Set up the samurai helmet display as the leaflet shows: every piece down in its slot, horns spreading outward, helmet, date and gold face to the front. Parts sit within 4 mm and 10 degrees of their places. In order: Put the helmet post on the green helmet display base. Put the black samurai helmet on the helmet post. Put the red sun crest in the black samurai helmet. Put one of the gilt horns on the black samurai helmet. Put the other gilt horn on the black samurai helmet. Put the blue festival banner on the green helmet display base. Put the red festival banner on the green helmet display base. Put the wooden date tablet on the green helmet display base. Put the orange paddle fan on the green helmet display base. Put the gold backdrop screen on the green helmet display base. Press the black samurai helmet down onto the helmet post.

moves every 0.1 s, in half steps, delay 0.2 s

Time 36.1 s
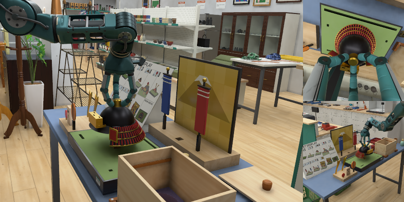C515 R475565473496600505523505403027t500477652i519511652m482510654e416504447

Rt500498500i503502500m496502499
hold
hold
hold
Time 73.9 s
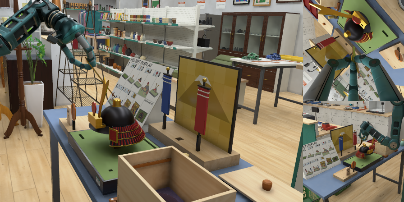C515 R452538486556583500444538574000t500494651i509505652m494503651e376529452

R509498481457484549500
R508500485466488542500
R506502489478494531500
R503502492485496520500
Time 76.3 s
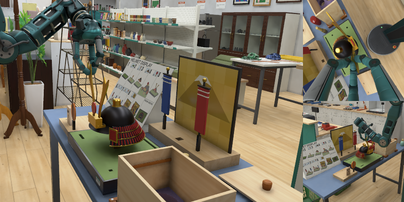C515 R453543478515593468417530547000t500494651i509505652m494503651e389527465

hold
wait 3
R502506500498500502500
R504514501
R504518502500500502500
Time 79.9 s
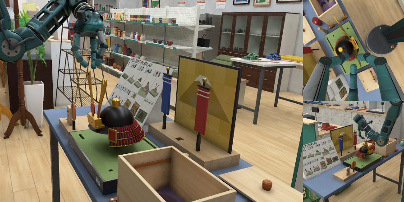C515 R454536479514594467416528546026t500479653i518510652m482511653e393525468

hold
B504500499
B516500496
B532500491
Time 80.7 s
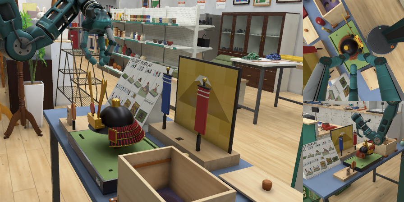C515 R463534482514594467417529548026t500479653i518510652m482511653e404525474

B534500491
B517500495
hold
hold
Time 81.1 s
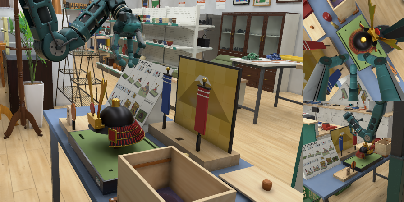C515 R484536491511593466419528551026t500479653i518510652m482511653e421525483

hold
hold
hold
R511500509508498497500t500496500i504502500m496502500
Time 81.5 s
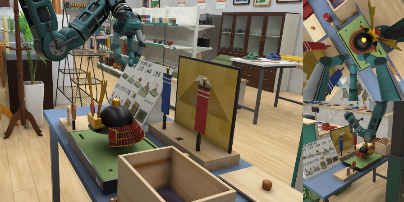C515 R483535490512594467419529551026t500479653i518510652m482511653e422525484

R516498516517498494500t500495500i505503500
R529496528532496490500
R545498542542494485500
R565498561547492482500
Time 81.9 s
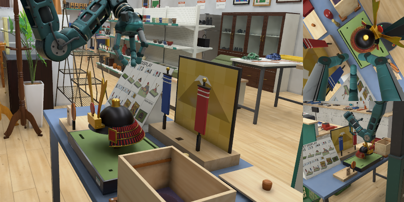C515 R485535492514595472419527552032t500476653i521512652m479512653e423525484

R579498577542492483500
R586498586523494493500
R587498590499496504500
R580504583480498516500
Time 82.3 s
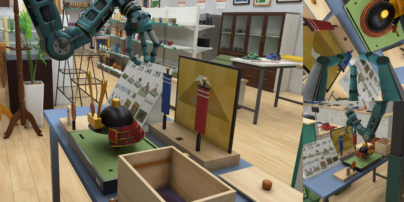C515 R498534505525597502419520555036t500474653i523513652m478513653e427524484

R569510573471500522500
R551512555473500523500
R533510539480500516500
R518506518489500509500
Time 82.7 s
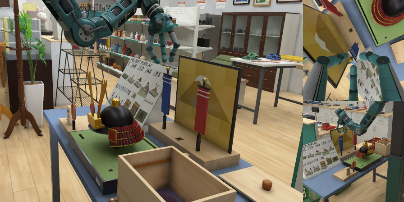C515 R514536521516599494416517552036t500474653i523513652m478513653e444512498

hold
hold
hold
R498516498
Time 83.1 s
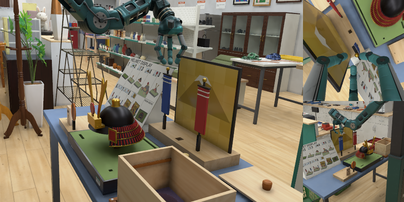C515 R519537526507598484415514551036t500474653i523513652m478513653e451504505

R498536498
R497554496
R497562496
R498566498
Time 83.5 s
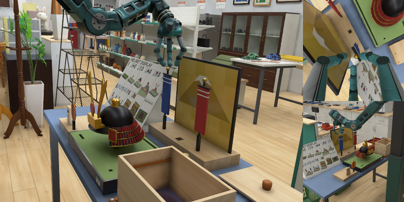C515 R518540526508598484415515551036t500474653i523513652m478513653e449505504

R500564500t500503500i498499500m503498500
R500554500t500505500i496498500m505497500
R500542500t500505500
R500522500t500505500i496498500m505497500
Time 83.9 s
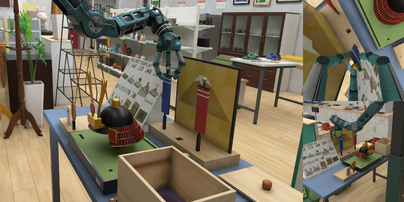C515 R518553525508598484415515551035t500474653i523513652m478513653e447508503

Rt500505500i496498500m505497500
Rt500505500i496498500m505497500
Rt500505500i496498500m506497499
R500500500498500500500t500505500i496498500m506497499
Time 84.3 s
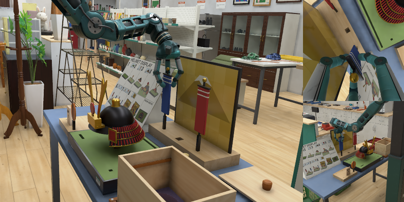C515 R518559525508598484415515551023t500481653i518511652m484509653e447508502

Rt500505500i496498500m505497500
Rt500505500i496497500m504497500
Rt500505500i500500499m500500499
Rt500506499i500500499m499500499
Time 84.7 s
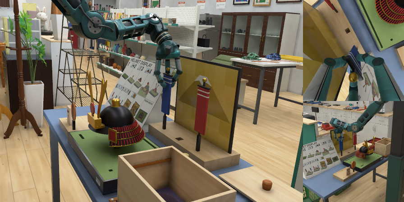C515 R518559525508598484415515551011t500487653i515508653m490506653e447508502

Rt500506499
Rt500508495i486492493m512493494
Rt500515490i474485484m523486485
R500498500t500522484i466481475m530482475
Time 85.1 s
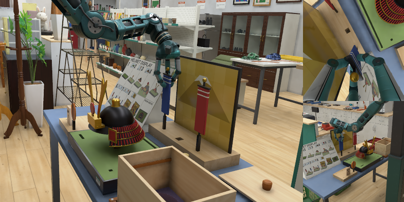C515 R518559525508598484415515551008t500493653i516509653m490506652e447508502

R500486500i468482476m528484476
R500472500t500521486
R500458500t500521485m527484477
R500452500i469483477
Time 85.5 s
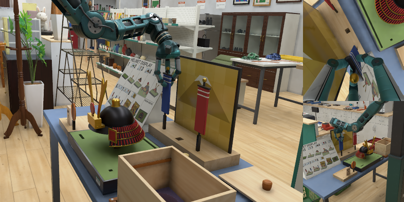C515 R518558525508598483415515551002t500494651i513508652m494503651e447508502

R500456500
R500468500
R498482500
R500494500
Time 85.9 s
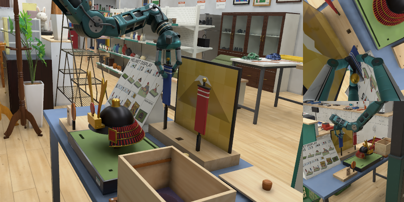C515 R518549525508598484415515551002t500494651i513508652m494503651e448507503

hold
hold
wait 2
R498494486
R494486465
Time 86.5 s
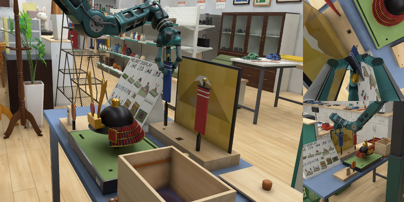C515 R518547525508598484415515551002t500494651i513508652m494503651e448507503

R492484436
R489484414
R486488393
R485492383500498502500
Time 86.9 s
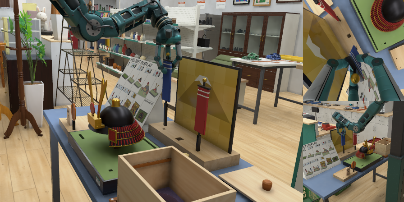C515 R517545516508598484415515551002t500494651i513508652m494503651e447510499

R484496377
R484498377
R484498377500500502500
R484496377
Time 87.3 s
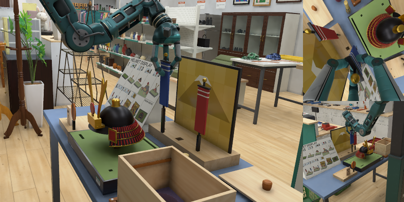C515 R513543492507598484415514550002t500494651i513508652m494503651e441518487

R484496377
R483498379500498502500
R486502391
R488508406
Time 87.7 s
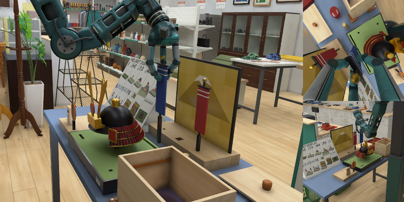C515 R510542467507599485414513550002t500494651i513508652m494503651e436522475

R492514434
R495516459
R496512481
R499508494
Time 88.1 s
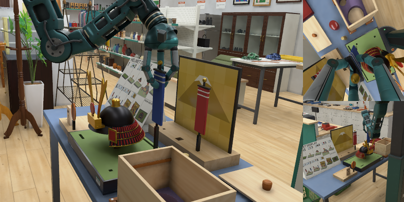C515 R508544449506599485414513549002t500494651i513508652m494503651e433524467

R500504500498500500500
hold
hold
hold
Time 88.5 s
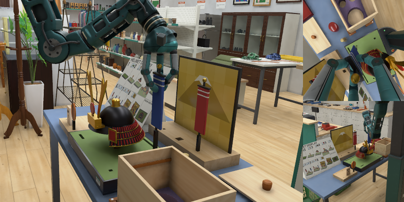C515 R508546448506599484414513549002t500494651i513508652m494503651e432524467

hold
R500506500
R500514500500502502500
R500516500
R500512500
R500510500
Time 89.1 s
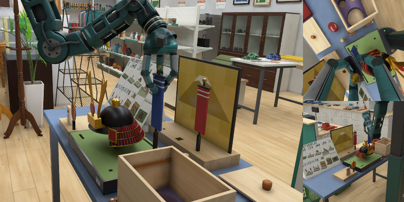C515 R508547448505599484414513549002t500494651i513508652m494503651e431524467

R500508500
R500508500
R498508500
hold
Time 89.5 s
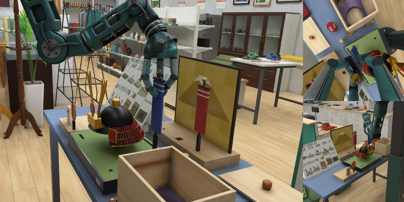C515 R508550448505599484414512550002t500494651i513508652m494503651e431525467

R500502500
hold
hold
R500510502
R500522502
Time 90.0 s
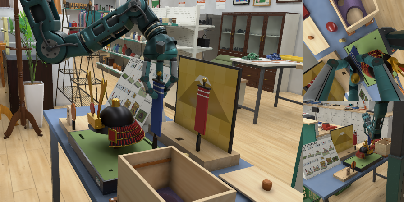C515 R508551448505599484414512550002t500494651i513508652m494503651e430525467

R498528500
R500526500
R500522500
R500514500
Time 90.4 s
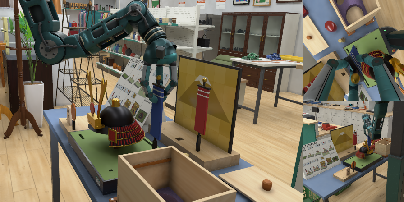C515 R508554448505599484414512550002t500494651i513508652m494503651e429525467

hold
R500502500
hold
hold
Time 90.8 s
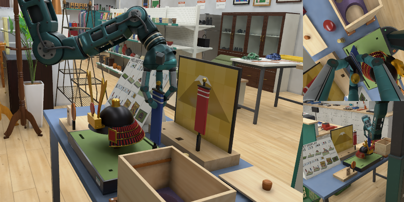C515 R508558448505599484414512550002t500494651i513508652m494503651e427526467

Rt500511493i483490490m515491490
Rt500500501i499500500m501500500
Rt500499500i501500500m499500500
Rt500499500i501500500m499501500
Rt500498499i501500499m499501499
Rt500498499i501501499m498501499
Rt500490500i507504499m491505500
Rt500487501i508505500m489506501
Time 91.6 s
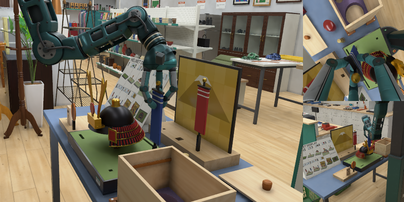C515 R508558448505599484414512550008t500491652i516509653m492505651e427526467

Rt500490501i506503500
Rt500495501i501500501
Ri497498501m498501501
Ri496498500
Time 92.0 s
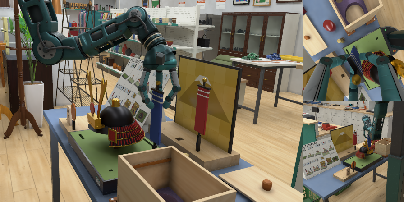C515 R508558448505599484414512550028t500480652i523513652m483510651e427526467

hold
hold
R500482500t500497500i502501500m498501500
R500458500t500492500i507504500m493504500
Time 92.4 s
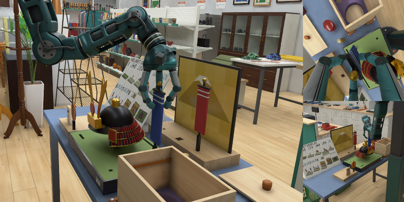C515 R508558448505599484414512550028t500478652i520512652m481511652e427526467

R500428500t500492500
R502406502502498498500t500498500i501501500m498501500
R512394520506498487500t500502500
R525402542511498475500
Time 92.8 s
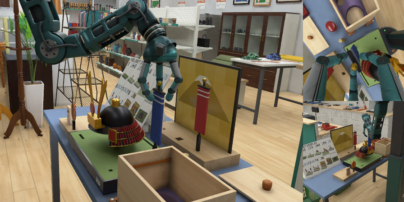C515 R507550448505599484414513550039t500472653i524514652m476514652e430525467

R548442567518498468500
R572486582520498466500
R594508585515498478500
R605512576505500495500
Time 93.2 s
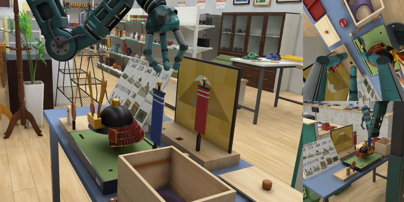C515 R513531456521597492416522550037t500474652i523513652m477513652e437522468

R603514562492502515500
R592518550484504528500
R572516538482504530500
R549514525485502522500
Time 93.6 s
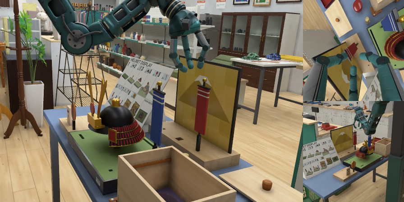C515 R533534471525597496417524551036t500474652i523513652m477513652e448516474

R526510514492502513500
hold
hold
hold
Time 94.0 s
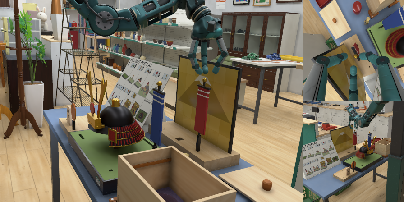C515 R544537477508599486415514551036t500474652i523513652m477513652e463503481

hold
hold
R500516500498500500500
R498536500
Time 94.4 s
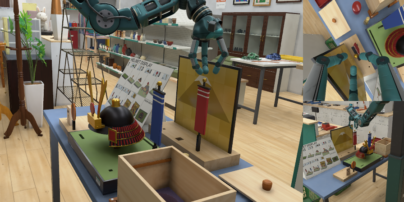C515 R544537477508599486415514551036t500474652i523513652m477513652e463503481

R498554500498500500500
R498562500
R500566500
R500566500t500503500i498499500m502499500
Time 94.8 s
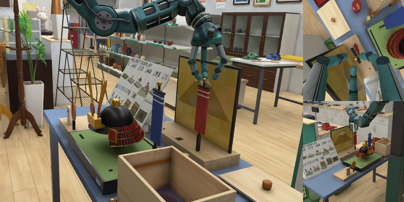C515 R544543477508598485415515551036t500474652i523513652m477513652e462504481

R500556500t500505500i496498500m504498500
R500542500t500505500m504498500
R500522500t500505500i496498500m504498500
Rt500505500i496498500m504498500
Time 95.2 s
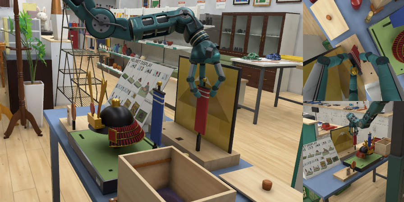C515 R544556477508598484415515551032t500476652i521512652m478512652e460506480

R500500500t500505500i496498500m504498500
Rt500505500i496498500m504498500
Rt500505500i496498500m504497500
Rt500505500i496498500m504497500
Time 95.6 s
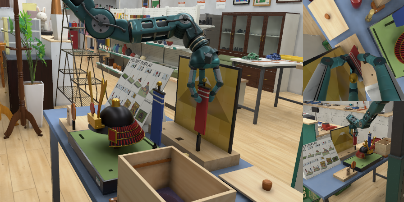C515 R544559477508598484415515551021t500483652i517510652m483510652e460506480

Rt500505500i496497500m504497500
Rt500505500i499500500m505497500
Rt500499500m505497500
Rt500499499m505497499
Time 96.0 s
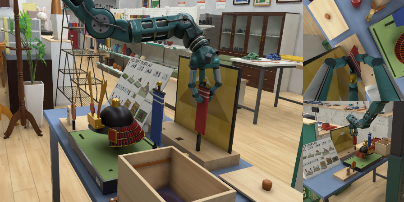C515 R544559477508598484415515551012t500488653i514508653m487507653e460506480

Rm506497499
Rt500501500i498499499m504498499
R500498500t500510495i486492492m512493492
R500486500t500519489i475485483m522487482
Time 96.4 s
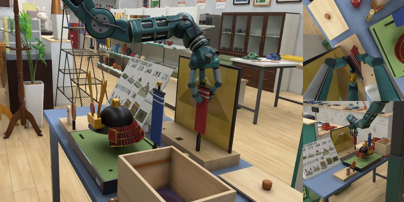C515 R544559477508598484415515551010t500488652i515509653m491505653e460506480

R500472500t500524484i468481475m529483474
R500458500t500521486m527484476
R500452500
R500456500
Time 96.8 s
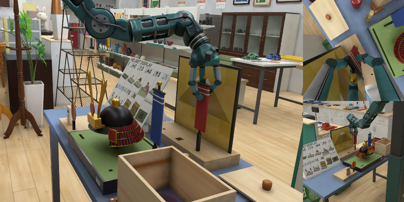C515 R544557477508598484415515551003t500493650i513508652m495503651e460506480

R500466500
R500482500
hold
hold
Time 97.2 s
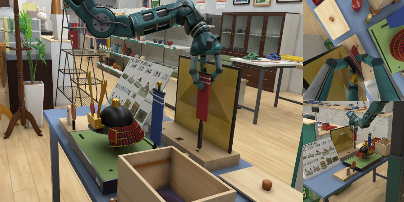C515 R544548477509598484415515551002t500493650i513508652m495503651e461506480

hold
hold
R500488500
R500478500
R500474500
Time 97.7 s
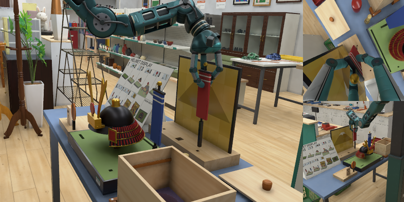C515 R544547477508598484415515551002t500493650i513508652m495503651e461505480

R498478500
R500486500
hold
hold
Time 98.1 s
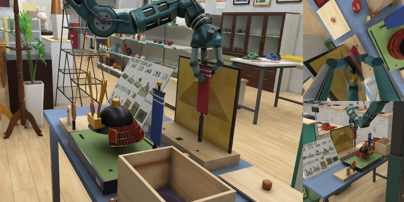C515 R544542477508598484415515551002t500493650i513508652m495503651e462505481

hold
hold
B496500503
B484500512
B468499524
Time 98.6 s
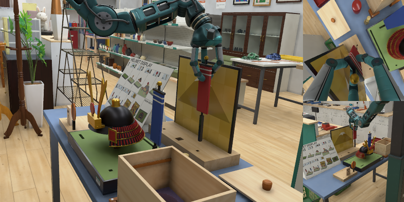C515 R544542477508598484415515551002t500493650i513508652m495503651e462504481

R490494499 B454498536
B446498542
R488492496500498498500 B445498542
B451498538
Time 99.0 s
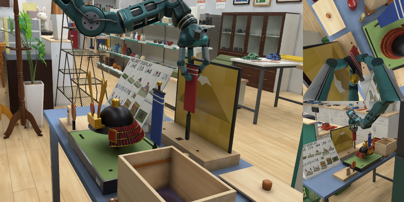C515 R531543482509598485411515544002t500493650i513508652m495503651e451504479

B463499529
B480499514
R512506504
hold
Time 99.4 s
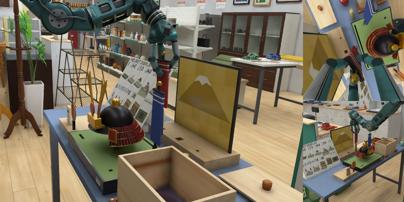C515 R510541485512598486407516534002t500493650i513508652m495503651e431505475

hold
hold
hold
hold
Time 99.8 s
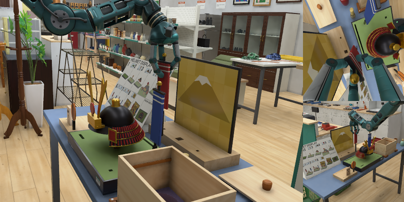C515 R512543486511598486407515534002t500493650i513508652m495503651e430505474

hold
hold
hold
hold
